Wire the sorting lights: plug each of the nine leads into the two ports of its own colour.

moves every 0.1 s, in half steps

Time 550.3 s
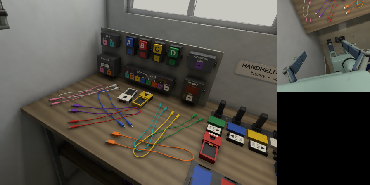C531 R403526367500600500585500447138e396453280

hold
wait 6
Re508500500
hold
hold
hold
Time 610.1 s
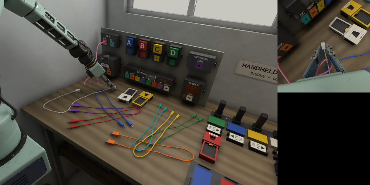C531 R470618459550582529550500413016e396502387

R504436476500494500500
R514422474498492501500
R526412472498492501500
R535412470500492500500
R546426469500488500500
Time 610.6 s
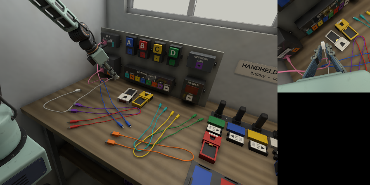C531 R475596451547582533557501418016e402483375

R558444468499486498500
R571468464500484500500
R582486459498482501500
R592498457498480501500
R591504459500482500500
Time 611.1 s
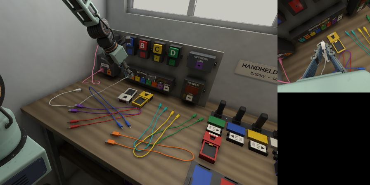C531 R497590440541582539570499428016e425471365

R585504461500482500500
R579506462500484500500
R579504462501484502500
R577506463501484502500
R577504463500484500500e598510441
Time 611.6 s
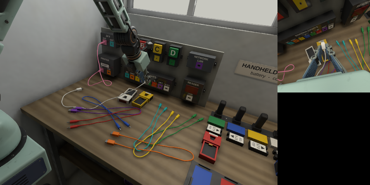C531 R518591430534582545580500440016e455469352

R579510469500484500500e593520446
R579518479502484499500e594532450
R570528498502488499500
R557538514500492500500
R541544530
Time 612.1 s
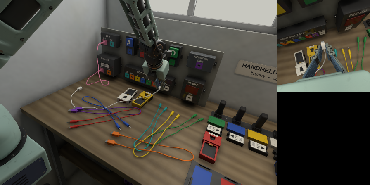C531 R535597428529582549586500449016e478479343

R531546539
R522538536
R516530529
R511520520
R507510511
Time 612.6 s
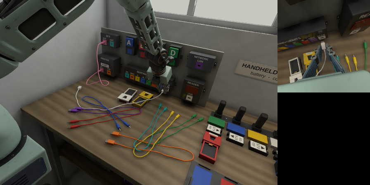C531 R541607437529582549586500450016e483489351

R503504503
hold
hold
R500500500
hold
R498498501498500501500
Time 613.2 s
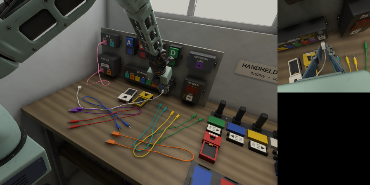C531 R542607437529582549586500449016e483490352

R496496501495500503500
R496494501491500505500
R494496502491500505500
hold
hold
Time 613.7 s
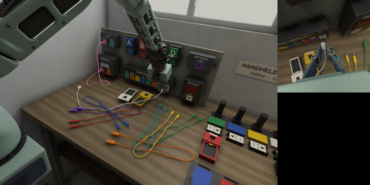C531 R541606437526586544586499449016e481489354

R502498499
hold
hold
R503500503
R507502504
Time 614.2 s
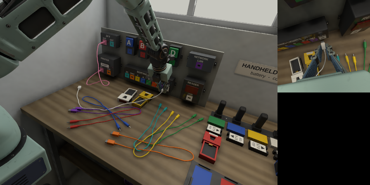C531 R541606438526586544586500449016e481489354

R509502504
R512500505
R508500508
R506500509
R505500509
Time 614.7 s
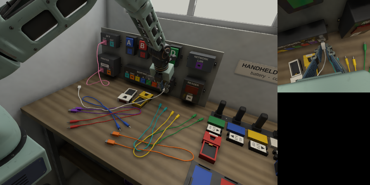C531 R544606440526586544586500449016e482491355

R505498511
R507498511
R507498512502500499500
R508498514
R511498518
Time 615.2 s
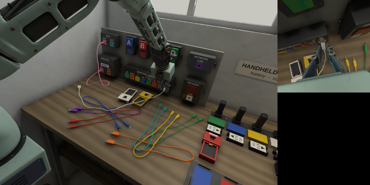C531 R544606441525586544586500449016e483493356

R511498520505500497500
R514496523
R515496525
R515494525505502497500
R516494529507500494500
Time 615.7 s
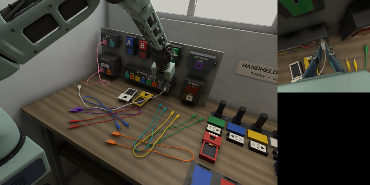C531 R545606442525586544586500449016e483494357

R519492532509500494500
R522492537
R524490541511500493500
R503506503500500500500
hold
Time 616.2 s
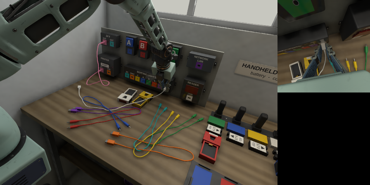C531 R545606442525587543586501449016e483494357

R501506502
hold
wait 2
R500506500
R499506498
hold
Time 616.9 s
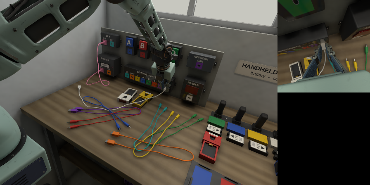C531 R545607442525586544586500449016e483494357

hold
R498506499498500501511
hold
R499502498
hold
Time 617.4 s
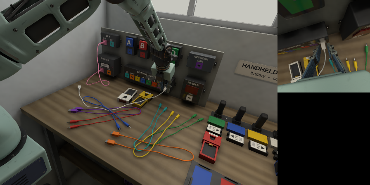C531 R545607442525587543586500449027e483494357

R499496498
R496490493
R490484486497498503500
R485480481489496505500
R473482476484488509500
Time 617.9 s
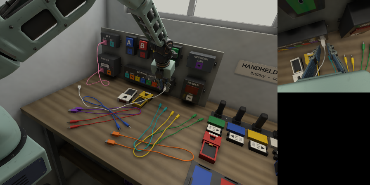C531 R542603439522589539588500452027e481491356

R454488469480476510500
R440496460481462507500
R422502457486448504500
R409508454492440502500
R404508451496434501500
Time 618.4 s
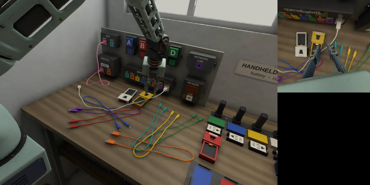C531 R522604427503594533600499494027e482485347

R402508452496432501500
R402508450496432501500
R402510452496434501500
R402510450496434501500
R402510450496434501500
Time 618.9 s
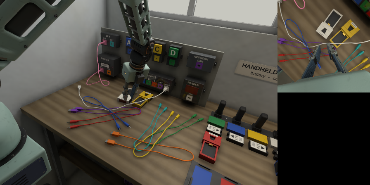C531 R495606414485595525584499554027e483480335

R404508449498434501500
R402508450498432501500
R406508451498434499500
R404510449498434499500
R402510450498434499500
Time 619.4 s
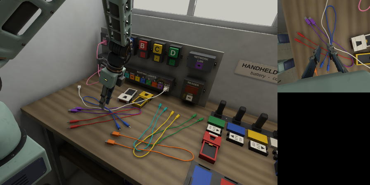C531 R468608400475596510535499594027e482478332

R404508449498434499503
R404508449498434499500
R411508453500440506500
R423510461498446517500
R445512471495460528500
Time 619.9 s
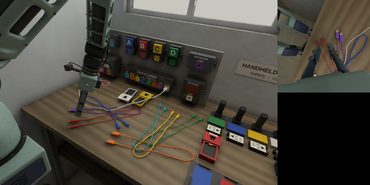C531 R445610388467594493479500598030e482479335

R464512483491474537500
R481510491489486536500
R493508496491494529500
R498504499494498518500
R500502500
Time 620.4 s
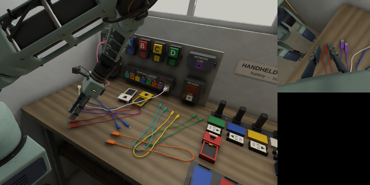C531 R441612386446582483470500595030e497496334

hold
R501500502500500500500
hold
R500500500
R500504500
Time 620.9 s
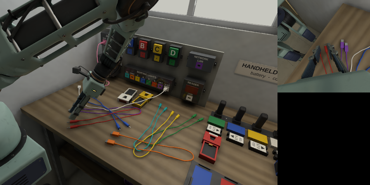C531 R441613386446582483470500595030e497497335

R502508501
R504510501
R504510501
R503510503
R503510503
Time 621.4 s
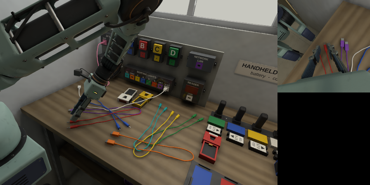C531 R442615386446582483470500595030e498499336

R502510501
R504510501
R505510503
R505510503
R502512501
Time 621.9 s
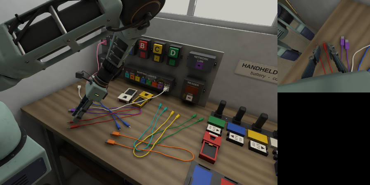C531 R443618387446582483470500595030e499501337

R502512501
R502510501
R501510502
R499510502
R496510501
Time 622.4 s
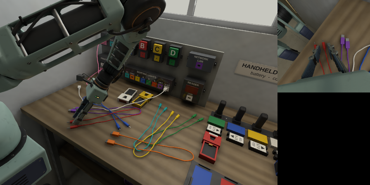C531 R443621387446582483470500595030e499503338

R494508500
R491508498
R500500500500500500497
hold
hold
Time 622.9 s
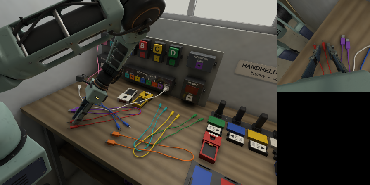C531 R443622387446582483470500595027e499504339

hold
hold
hold
R500500500500500500473
hold
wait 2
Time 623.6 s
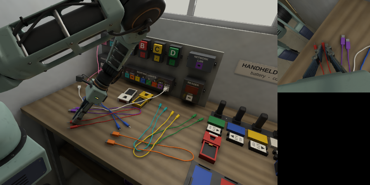C531 R443622387446582483470500595012e499504339

hold
hold
hold
hold
R502492499
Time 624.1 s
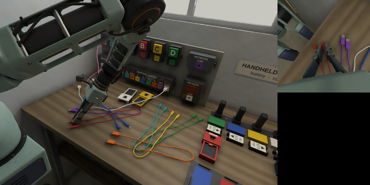C531 R443622387446582483470500595011e499504339

R504480501
R509460504500506500500
R517444508500512500500
R526426512501522502500
R532414518499530502500
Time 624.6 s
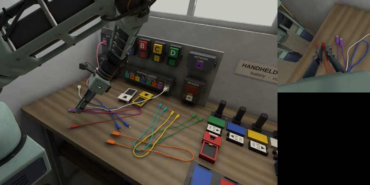C531 R447607389444582490482500598011e497495331

R539412521499538502500
R544414525501544502500
R551428530501550502500
R560446538499558502500
R570468545499568502500
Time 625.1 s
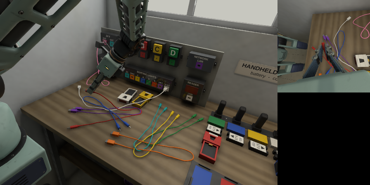C531 R461587398445582517530500596011e490482315

R579488547500574500500
R582500551502576499500
R584504552502580499500
R584506552500580500500
R586508551499580498500
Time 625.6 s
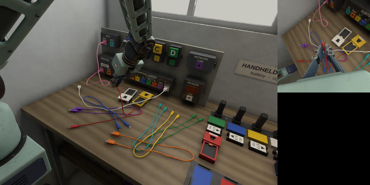C531 R484588412470582549586501551011e485477311

R584508552501578498500
R586506551501580498500
R584506550499580498500
R582510551499578498500
R578514552499570498500
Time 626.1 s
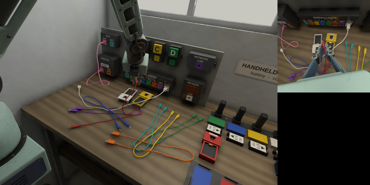C531 R507590425511582557598501480011e476471326

R570520552499556498500
R556530555501538498500
R546542556501524498500
R537550552
R527550549
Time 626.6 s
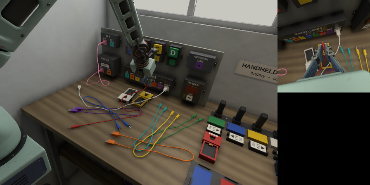C531 R522600439526581552589501455011e472478350

R519542540499500498500
R513532532
R508522521
R505512511
hold
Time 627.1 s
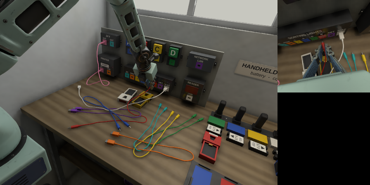C531 R525607445526581552589500455011e474486358

hold
R500502500
hold
hold
R503498503498504501500
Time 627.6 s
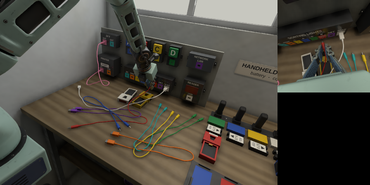C531 R525607445526581552589500455011e475486358

R506498507496510501500
R505498511496512501500
R505500511498508501500
R506500509
R506500509
